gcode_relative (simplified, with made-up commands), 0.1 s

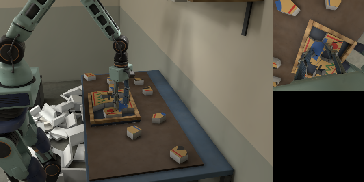R 481 -43 77, -1 -2 -100, -77 -63 2, 55. Base. Camera 320 -1149 683, 18 88 -44, 98 -20 1

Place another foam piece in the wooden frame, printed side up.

G91 G1 X0.0 Y1.4 Z4.5
